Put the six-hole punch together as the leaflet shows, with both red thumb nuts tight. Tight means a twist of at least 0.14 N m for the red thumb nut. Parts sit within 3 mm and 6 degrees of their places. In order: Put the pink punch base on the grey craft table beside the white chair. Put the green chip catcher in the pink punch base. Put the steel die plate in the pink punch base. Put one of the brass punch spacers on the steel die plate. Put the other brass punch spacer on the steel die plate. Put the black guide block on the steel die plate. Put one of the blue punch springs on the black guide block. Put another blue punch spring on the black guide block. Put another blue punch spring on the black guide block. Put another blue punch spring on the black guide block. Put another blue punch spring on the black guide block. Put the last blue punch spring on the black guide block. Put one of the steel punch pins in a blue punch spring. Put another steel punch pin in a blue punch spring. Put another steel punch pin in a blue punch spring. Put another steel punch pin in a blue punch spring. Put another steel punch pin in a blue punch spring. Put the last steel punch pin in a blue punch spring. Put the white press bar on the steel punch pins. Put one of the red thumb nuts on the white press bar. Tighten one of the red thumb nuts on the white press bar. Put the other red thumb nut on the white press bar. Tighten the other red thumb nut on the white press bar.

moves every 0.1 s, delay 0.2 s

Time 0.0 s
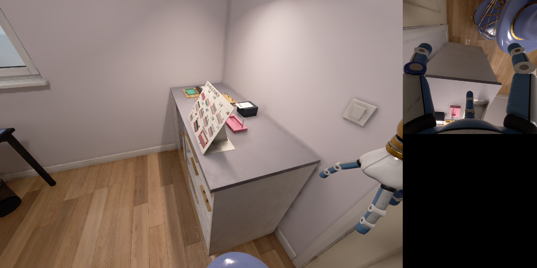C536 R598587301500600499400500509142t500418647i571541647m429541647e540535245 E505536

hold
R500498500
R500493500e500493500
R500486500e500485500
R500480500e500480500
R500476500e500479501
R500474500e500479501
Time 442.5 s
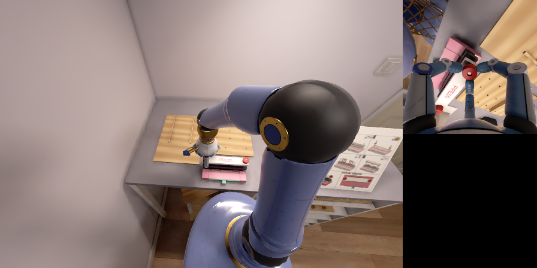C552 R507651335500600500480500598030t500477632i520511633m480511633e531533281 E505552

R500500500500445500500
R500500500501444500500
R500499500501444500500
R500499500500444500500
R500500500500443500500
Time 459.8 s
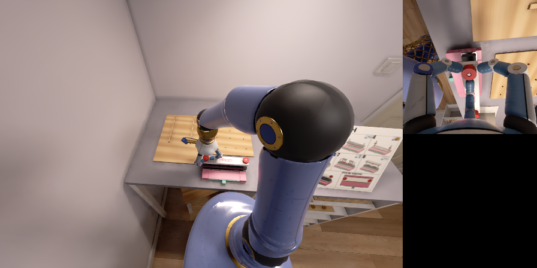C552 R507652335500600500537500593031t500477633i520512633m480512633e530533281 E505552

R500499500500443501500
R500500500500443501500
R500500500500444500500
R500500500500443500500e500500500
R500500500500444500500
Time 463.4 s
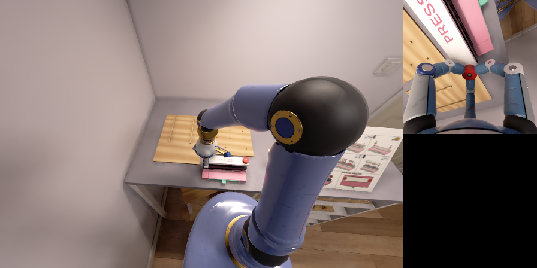C552 R507652335500600500412500453020t500482632i516509632m485510632e534533283 E505552

R501498502499513500500
R501498502500514500500
R501498501500514500500i487497492m509486491
R501498501500513500500
R500500500500498500500
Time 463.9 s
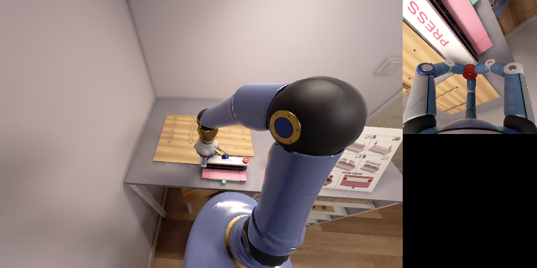C552 R507652335500600500403500474020t500481632i516508632m486512633e534533283 E505552

Rt500508495m507485491
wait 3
Rt500506496i491498495m508492493
Rt500502499i497499499m502496498
Rt500499500i501500500m499500500
Rt500498500i501501500m499500500
Rt500498500i501501500m498500500
Rt500498500i502501500m498500500
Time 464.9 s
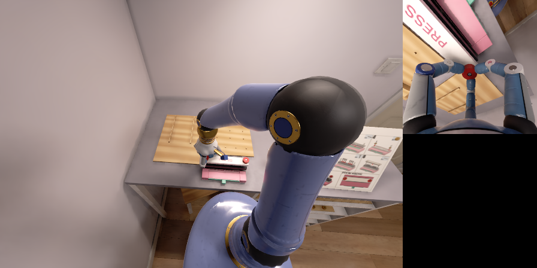C552 R507652335500600500404500472024t500479633i517510632m484512633e534533283 E505552

Rt500495500i505503500m494502500
Rt500490500i510506500m488505499
Rt500488504i513508506m486507505
Rt500486510i511507510m487506510
Rt500486513i511507512m488506512
Ri508505508m492504508
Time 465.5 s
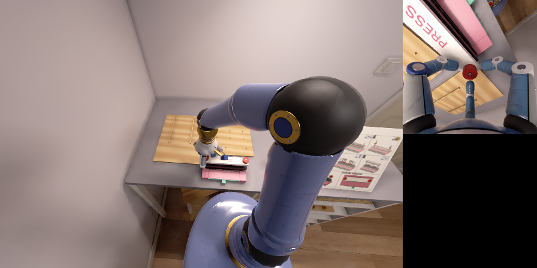C552 R507652335500600500404500473054t500466637i531518638m469518638e534533283 E505552

R501503500t500488507m496502504
Rt500486505
Rt500487503
Rt500486502
Rt500486502
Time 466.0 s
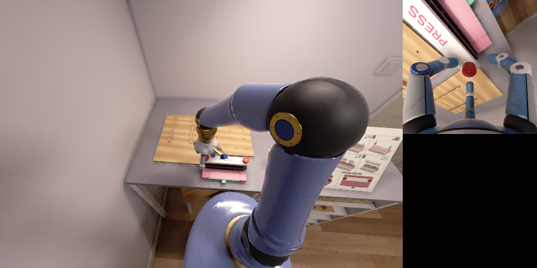C551 R506650335501600501404501472066t500467642i539522646m461522646e534533282 E505552

Rt500485503
Rt500486503
Rt500485504
Rt500485504
Rt500485505
Rt500485504
Rt500485504
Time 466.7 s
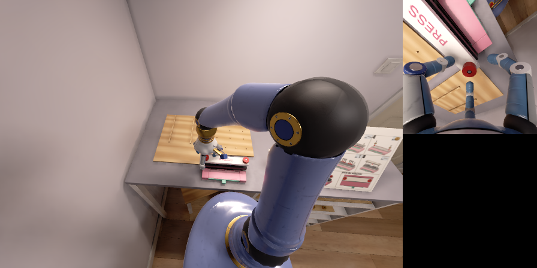C551 R506650335502600501404502472071t500459643i539523646m461522646e534533282 E505552

R502505500t500486504
R502496500t500486504
R502485500
R502472500t500500501
R503462500t500508499
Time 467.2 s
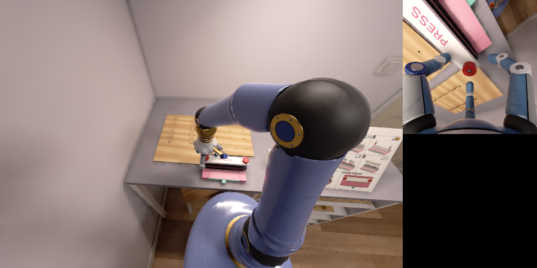C552 R507648335502600500404502472080t500446648i539522646m461522646e535532279 E505552

R510461502t500509498
R519463505t500507498
R522470506
R520476505
R515483504
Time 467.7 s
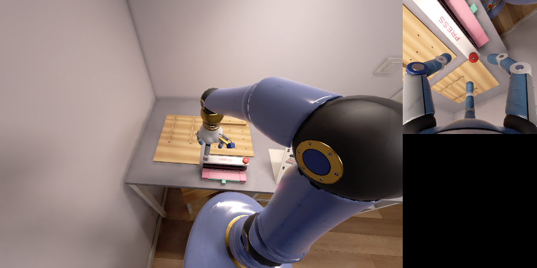C552 R512629336500600500404500473074t500454647i539523646m461522646e537530267 E505552

R511488502
R506494501
hold
hold
hold
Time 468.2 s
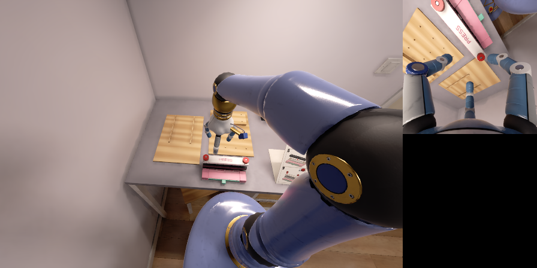C552 R518623337500600500404500473074t500455646i539523646m461522646e538530265 E505552

hold
hold
hold
hold
hold
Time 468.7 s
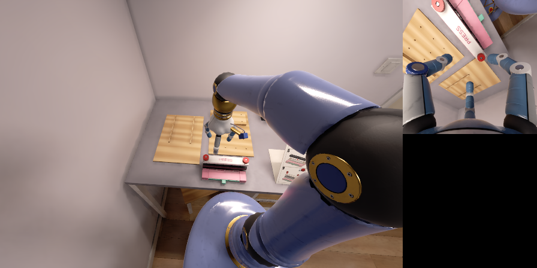C552 R518623337500600500404500473074t500455646i539523646m461522646e538530265 E505552

hold
hold
hold
hold
hold
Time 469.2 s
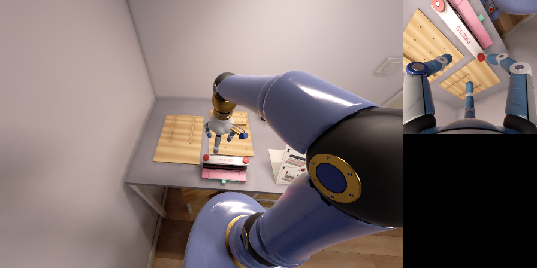C552 R518623337500600500404500473074t500455646i539523646m461522646e538530265 E505552

done
